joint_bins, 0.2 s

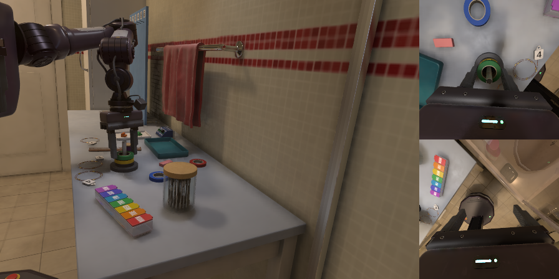R joints -19 145 38 116 -67 47 154, 418 -217 244, 0 0 -100, 0 -100 0, 110. L joints 123 65 -127 135 -72 1 129, 360 237 49, 9 -4 -99, -46 -89 0, 54. Torso joints 590. Base. Camera 791 -436 316, -24 93 -26, 96 27 8

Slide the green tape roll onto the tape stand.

128 128 128 128 128 128 128 255 127 128 127 128 129 126 128 105 128 128 128 128
